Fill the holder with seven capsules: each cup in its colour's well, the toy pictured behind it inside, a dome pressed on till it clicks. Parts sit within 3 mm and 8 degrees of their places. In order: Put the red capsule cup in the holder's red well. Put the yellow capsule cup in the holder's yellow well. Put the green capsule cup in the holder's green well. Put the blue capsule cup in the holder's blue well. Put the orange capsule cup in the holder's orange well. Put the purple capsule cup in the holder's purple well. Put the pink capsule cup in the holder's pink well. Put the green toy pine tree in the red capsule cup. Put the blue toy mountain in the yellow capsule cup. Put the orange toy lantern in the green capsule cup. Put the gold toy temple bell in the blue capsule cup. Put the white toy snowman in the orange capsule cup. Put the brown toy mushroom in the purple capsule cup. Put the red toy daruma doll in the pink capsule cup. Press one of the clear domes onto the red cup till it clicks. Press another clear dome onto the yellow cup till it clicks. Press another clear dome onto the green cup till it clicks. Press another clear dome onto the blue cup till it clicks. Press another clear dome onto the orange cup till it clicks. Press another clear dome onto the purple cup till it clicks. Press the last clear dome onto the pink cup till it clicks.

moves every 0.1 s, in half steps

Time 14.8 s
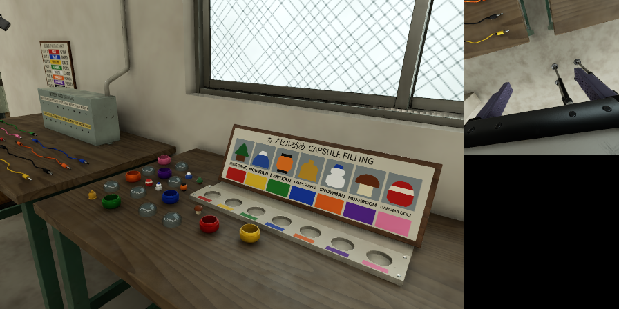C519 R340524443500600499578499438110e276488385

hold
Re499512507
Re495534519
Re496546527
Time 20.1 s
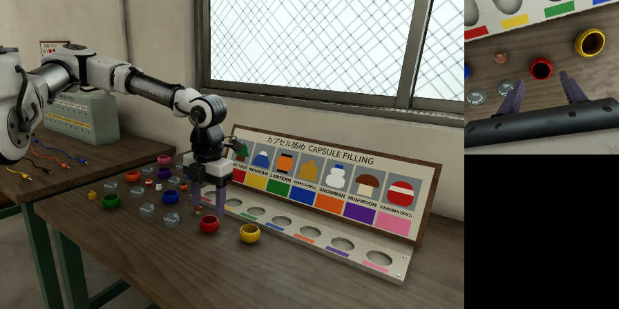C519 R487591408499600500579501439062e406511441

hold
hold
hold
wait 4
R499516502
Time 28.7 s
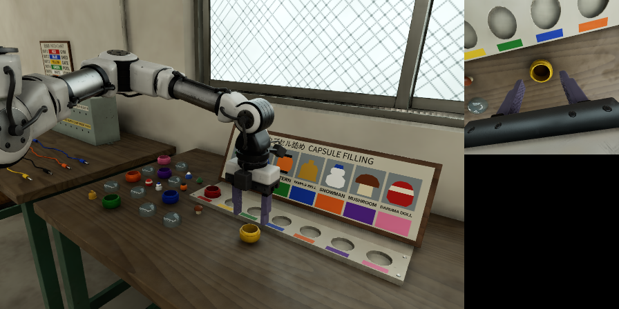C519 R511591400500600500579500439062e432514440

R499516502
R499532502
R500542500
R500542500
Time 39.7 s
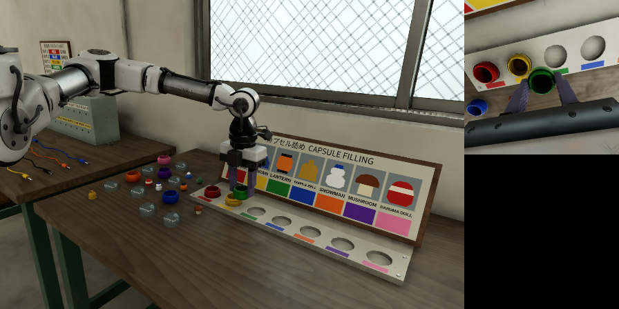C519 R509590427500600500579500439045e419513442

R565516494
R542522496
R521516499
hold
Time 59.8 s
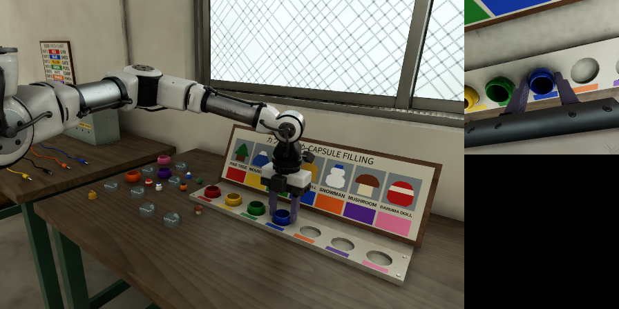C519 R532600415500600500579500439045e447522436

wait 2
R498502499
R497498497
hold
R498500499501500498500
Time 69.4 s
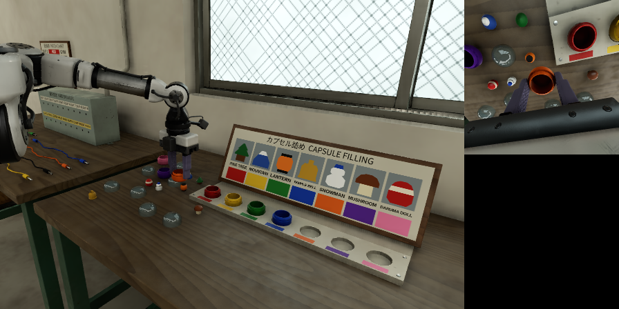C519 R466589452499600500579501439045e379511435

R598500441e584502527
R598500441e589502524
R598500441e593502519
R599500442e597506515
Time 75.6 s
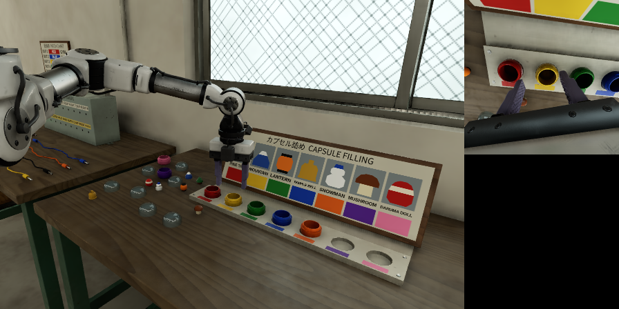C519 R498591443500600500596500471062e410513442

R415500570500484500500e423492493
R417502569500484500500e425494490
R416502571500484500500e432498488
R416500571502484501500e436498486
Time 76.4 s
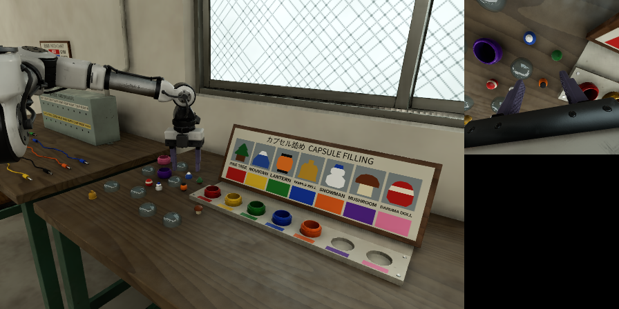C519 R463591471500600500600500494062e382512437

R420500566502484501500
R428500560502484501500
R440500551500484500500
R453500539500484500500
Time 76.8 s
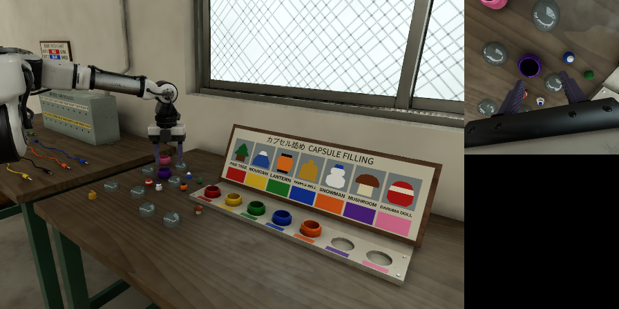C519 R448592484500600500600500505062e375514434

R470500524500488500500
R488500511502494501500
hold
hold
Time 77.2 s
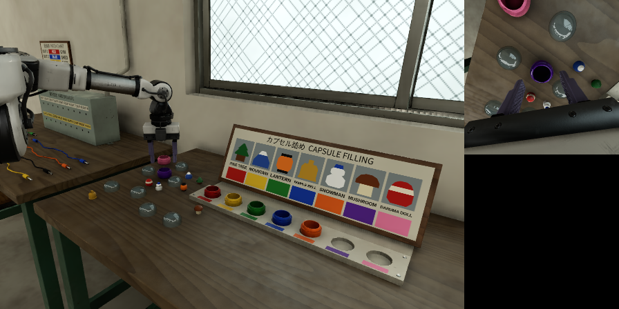C519 R444592487500600501599500511062e374514434

hold
R500514500e500502500
R501530498e503508503
R501542498e500520503
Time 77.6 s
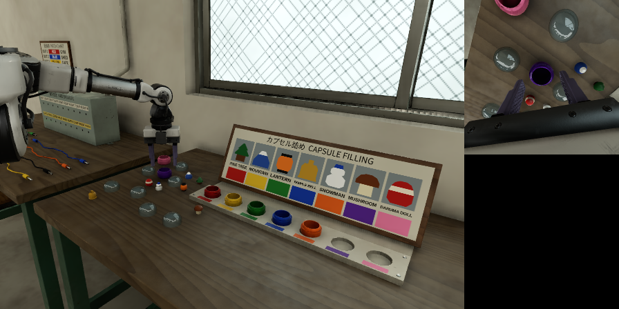C519 R444595487500600501599500511062e374515434

R500544500e500524503
R499536502e505514504
R500522500e502510501
R500510500e502504501
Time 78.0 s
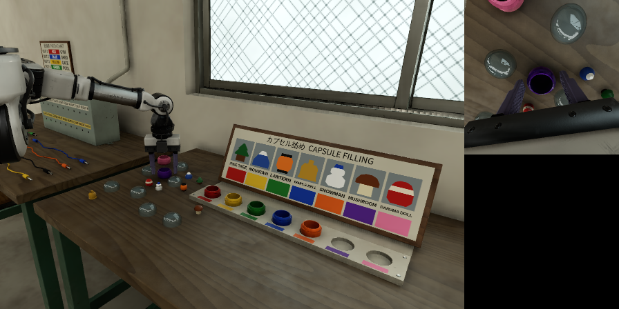C519 R444602487500600501599500511062e375519435

hold
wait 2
R500500500500498500480
hold
hold
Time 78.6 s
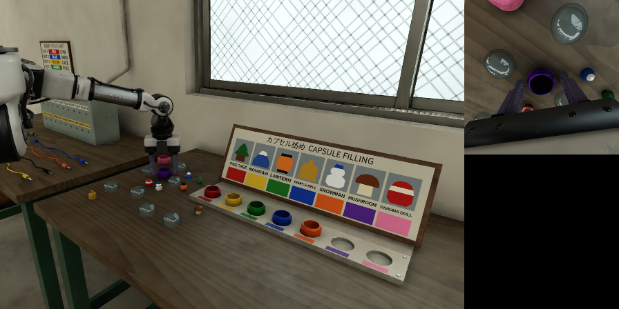C519 R444602487499600501599500512062e375519435

hold
hold
hold
R500496500
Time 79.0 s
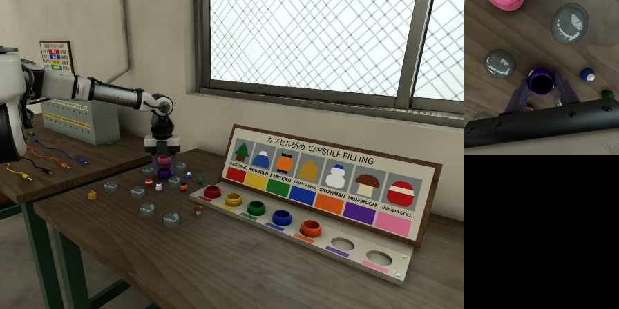C519 R444602487499600501599500512045e375519435

R500480500
R503462497500502500497
R517448486500508500500
R535444469500512500500
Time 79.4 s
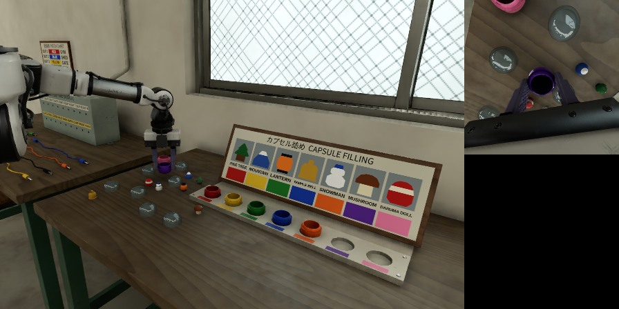C519 R446596486500600501600500510044e374516434

R562456450500514500500e522470505
R580476434498514499500e535478511
R591490427498516499500e544490516
R591498427500516500500e549496517
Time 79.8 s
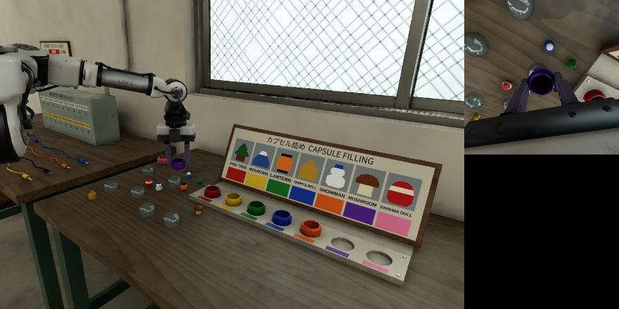C519 R461589474500600500600500499044e380511436

R591500427500516500500e556496517
R592502426500514500500e561496517
R592500426500514500500e567500516
R592500426500516500500e571500514
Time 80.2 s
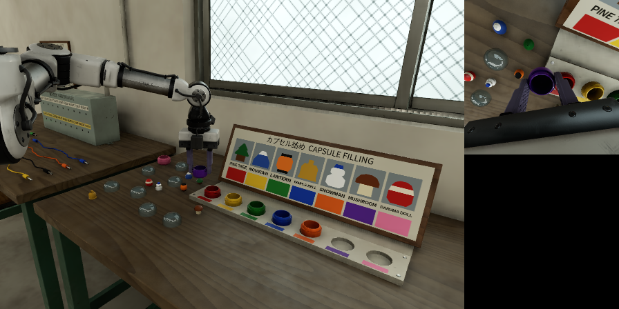C519 R479589459500600501599500488044e393511440

R591500424498516499500e575504512
R592500426498516499500e580504509
R591500427498514499500e583508506
R591500427500514500500e587506501
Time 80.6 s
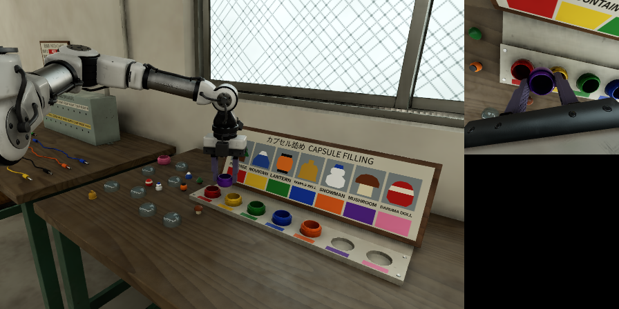C519 R498589444500600500597500477044e410511442

R591500427500516500500e591506497
R591500424500516500500e592508492
R591500424498514499500e594508486
R592500426498514499500e593508481
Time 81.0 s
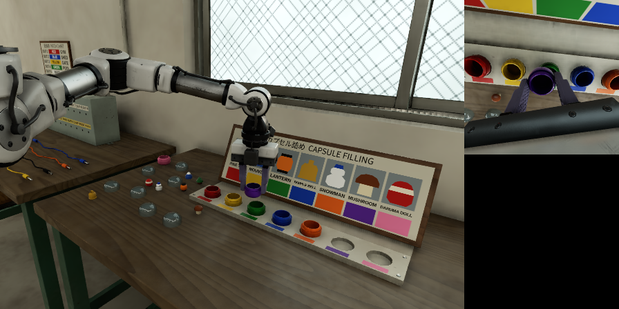C519 R517589428500600500594500467044e429513440

R591500427500516500500e593508475
R591500427501516498500e595510469
R589500426501516498500e592510464
R591500424498514499500e592510457
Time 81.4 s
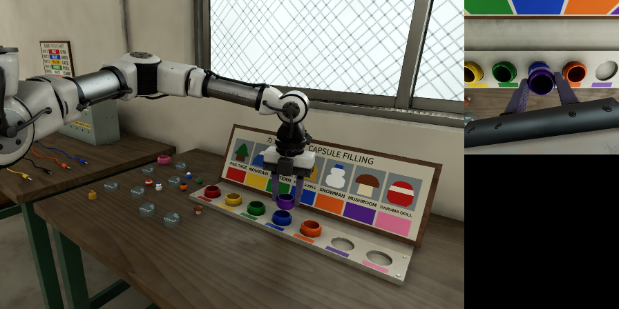C519 R536589413500600501590500457044e449515434

R592500426498514499500
R590500429500516500500
R581504432501516498500
R572508440500516497500e567510446
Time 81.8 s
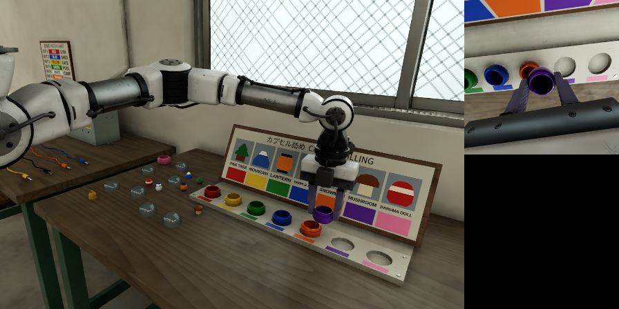C519 R554590398500600500585500447044e468518423

R553516458498514499500
R534520474500514500500
R516516487
R507506495
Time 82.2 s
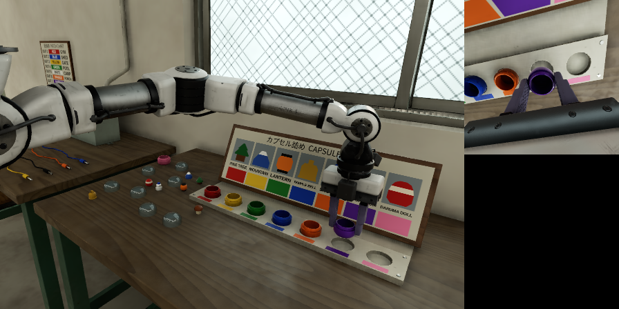C519 R562593392500600500580500440044e476521416

hold
R500500500
R500502500
R499514502
R499528502
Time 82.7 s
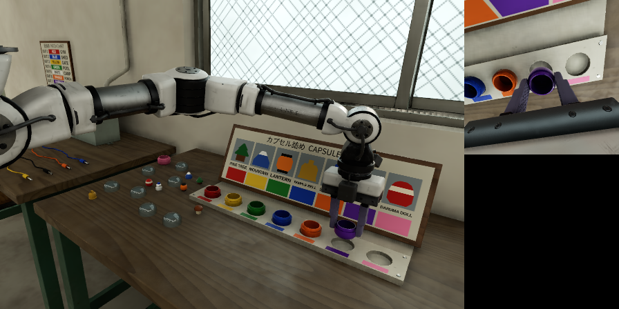C519 R562594392500600500580500440044e476522416

R499534502
R500530500
R500522500
R502514501
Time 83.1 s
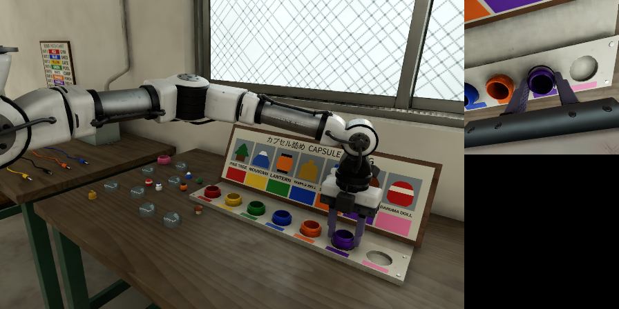C519 R562600392500600500580500440044e476525416

R500508503
hold
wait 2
R500500500500500500518
hold
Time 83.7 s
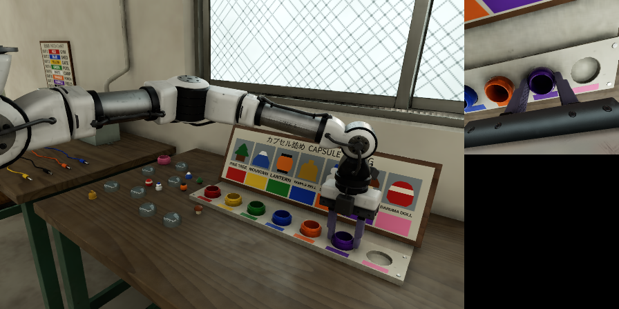C519 R562601392500600500580500440044e476526416

hold
hold
hold
hold
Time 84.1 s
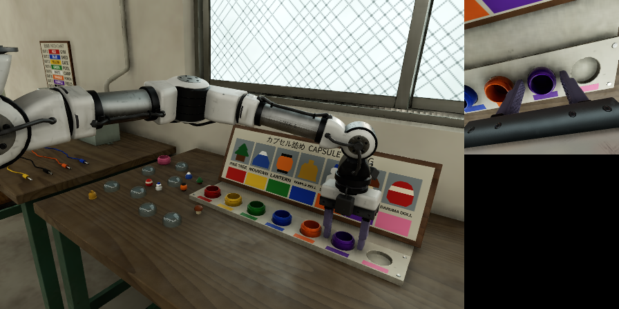C519 R562601392500600500580500440062e476526416

R500490500
R500472500
R490456510e485468511
R473450527
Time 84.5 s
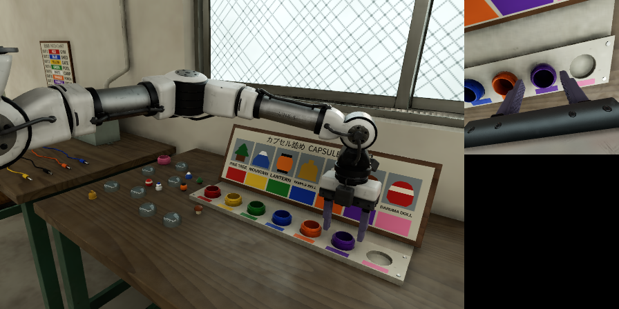C519 R561595393500600500580500440062e475523416

R451458550
R432474571
R421490580e416486561
R419498583e413484555
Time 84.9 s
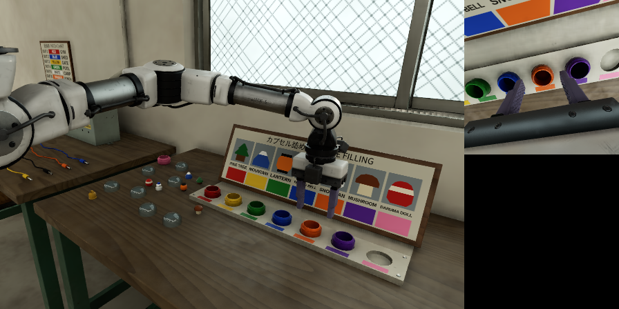C519 R547590408501600500580499440062e462518427

R419500583e414486548
R417502585e413492543
R417500585e413494537
R417500585502502501500e412492531
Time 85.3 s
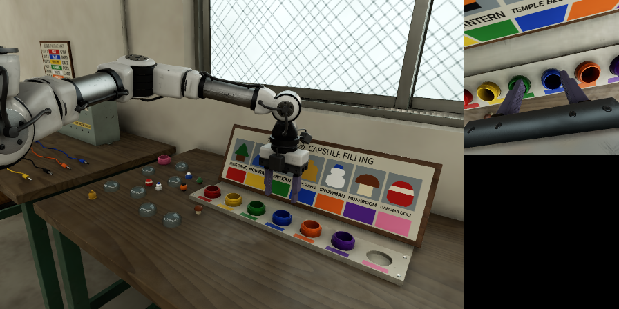C519 R530590425501600499580499440062e443516436

R419500583e414492526
R419500583e415496521
R419500583e416500517
R419500583e417500512
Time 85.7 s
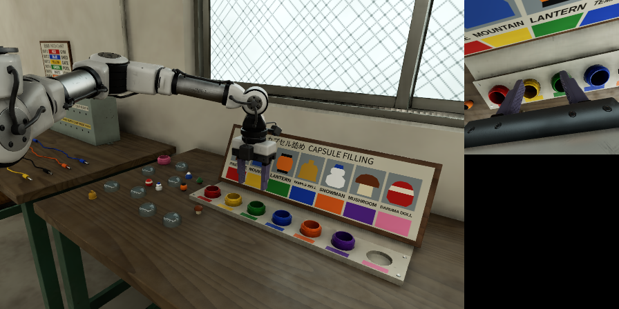C519 R513590442501600500579499439062e426515441

R417502585e421498508
R417500585e427498504
R417500585e429500501
R417500582e433504500
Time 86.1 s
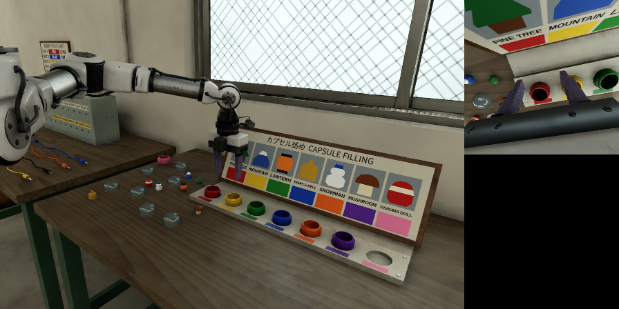C519 R496590459501600500579499439062e410515442

R417500582e440504497
R419500583e443502494
R419500583e453502495
R419500583e454504493
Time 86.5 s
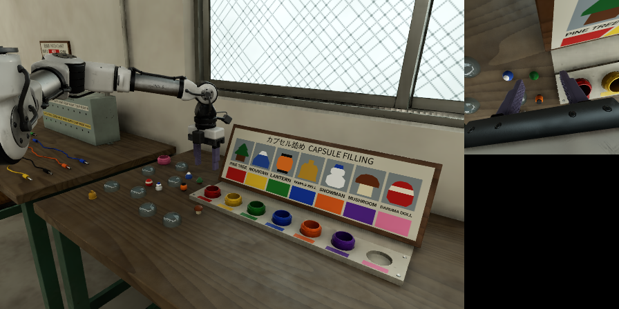C519 R479590476501600499579499439062e398516441

R419500583e461506494
R417498585e468506495
R419498583e471510494
R419500583e480510496
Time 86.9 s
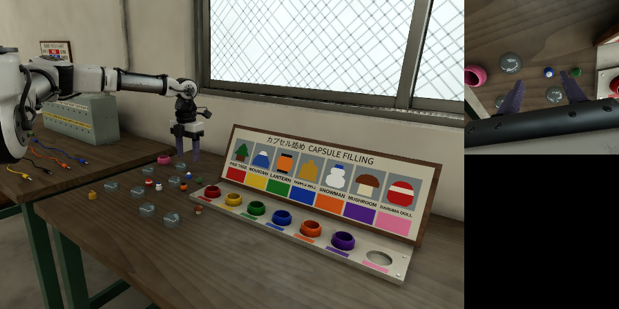C519 R462590493501600499579499439062e391518440

R419500583502500501500e488508498
R417500585e494508498
R423500579
R429502571
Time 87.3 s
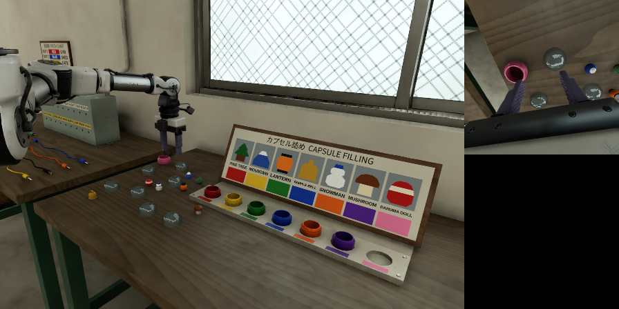C519 R445590510500600499579499439062e389520440

R443504560
R458508545
R474508528
R487506513
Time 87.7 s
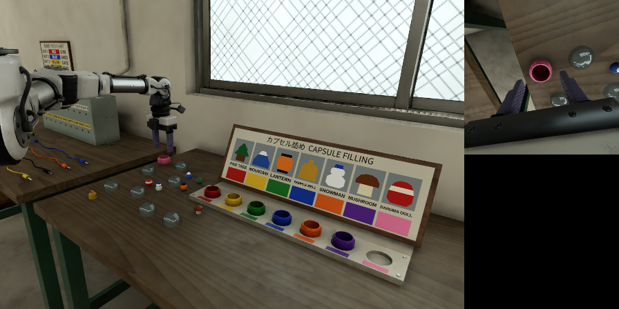C519 R437592518500600500579499439062e392523441

hold
hold
hold
R500514500
R500530500e501506498
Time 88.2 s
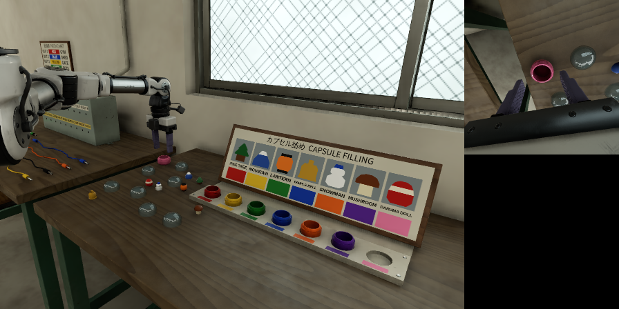C519 R437593519500600500579500439062e392524441

R501542498
R500542500
R500534500
R500524500
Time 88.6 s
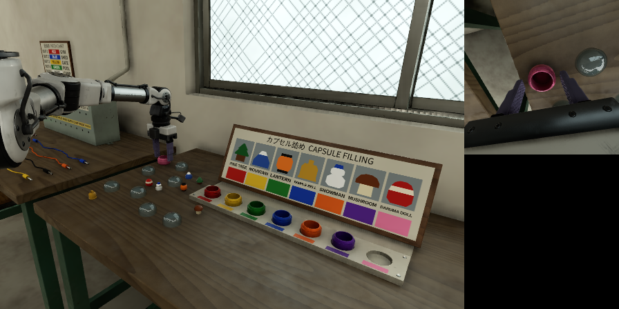C519 R437601518500600500579500439062e393527441

hold
R500504500
hold
hold
R500500500500500500479
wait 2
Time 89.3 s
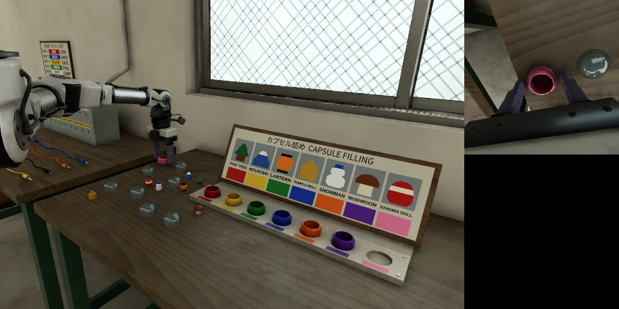C519 R437602518500600500579500439062e393528441

hold
hold
hold
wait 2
R500490500
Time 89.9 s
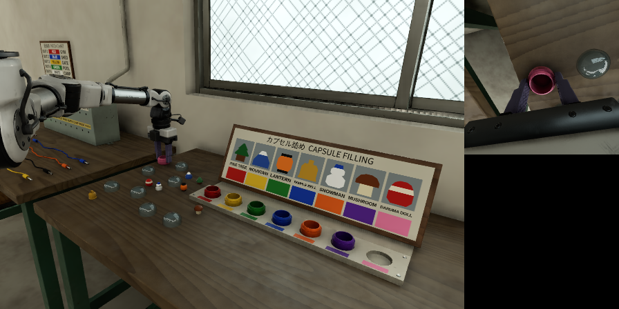C519 R437602518500600500579500439045e393528441

R500472500
R509454492
R522442477
R543446457e484462494
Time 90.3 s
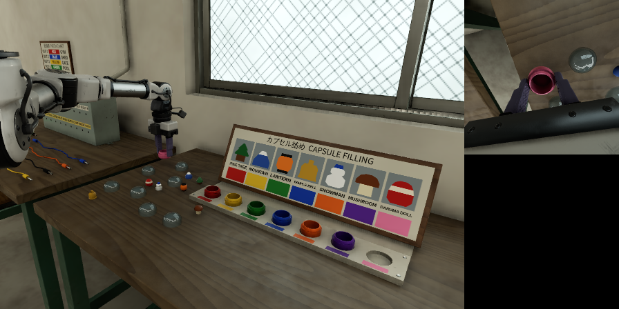C519 R439594516500600500579500439045e391524441

R563464435e487464494
R578482424e494470495
R583496418
R583498418
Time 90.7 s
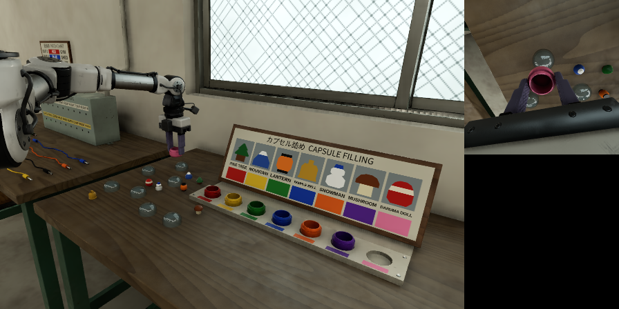C519 R454589502500600500579500439045e389518440

R583500418e516490503
R584500419e523488503
R582502419e527490504
R582502419e536492506
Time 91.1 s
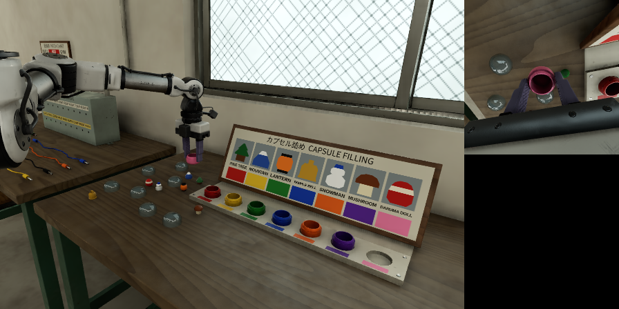C519 R471589485500600500579500439045e394516440

R582500419e537492505
R583500418e549494507
R583500418e550496505
R582500419e556498504
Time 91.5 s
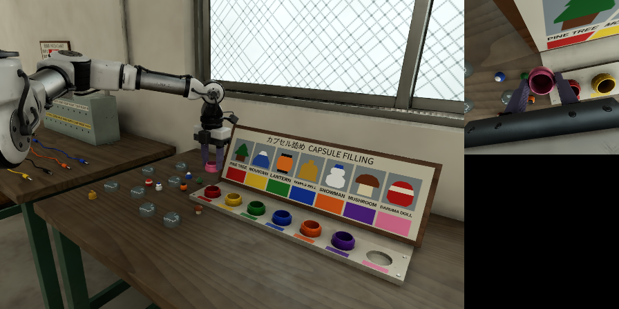C519 R488589469500600500579500439045e403514441

R582500419e560498503
R582500419e564498501
R583500418e569496497
R583500418e572498494
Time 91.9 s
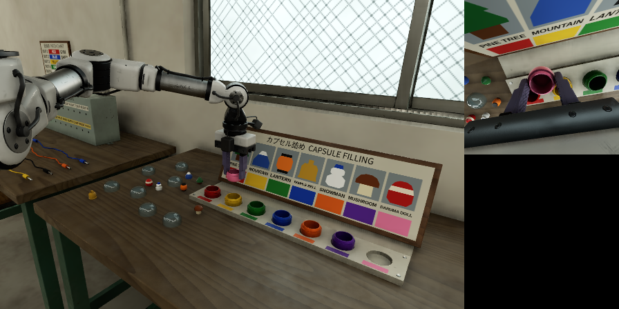C519 R505589452500600500579500439045e416514442

R582500419498500499500e576506492
R582500419e577502488
R582500419
R583500418
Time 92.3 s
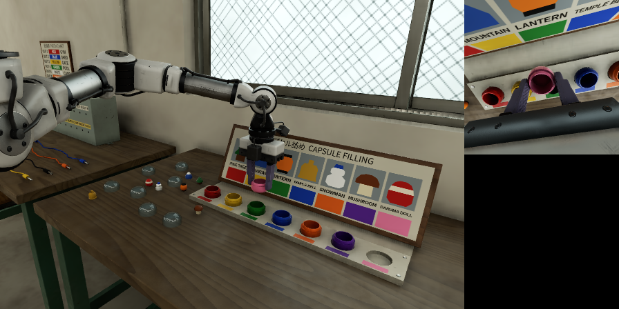C519 R522589435500600500579500439045e433514439

R583500418e586508474
R582500419e585504469
R582500419e584504463
R583500418e587508457
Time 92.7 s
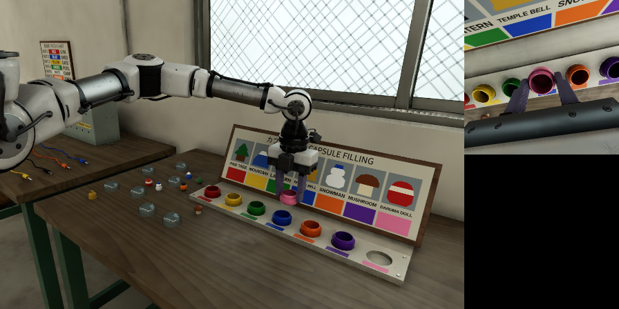C519 R539589419500600500579500439045e451516433

R583498418e583506452
R581500417e583510446
R580500418e582514441
R582500419e580516434
